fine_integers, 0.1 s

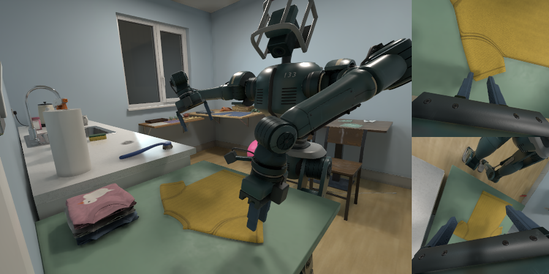R 358 -225 1046, -10 40 -91, -63 68 37, 110. L 566 200 889, 0 -18 -98, -100 -1 1, 32. Base. Camera 918 419 1182, -66 -71 -23, -72 69 -5
35815,-22521,104618,-10439,28366,6542,11000,56606,19988,88867,21332,-21149,1878,3155,0,0,0

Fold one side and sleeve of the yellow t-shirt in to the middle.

35856,-17308,103805,-13567,27313,5508,11000,56581,19978,88913,21328,-21145,1886,3155,-1,-2,0
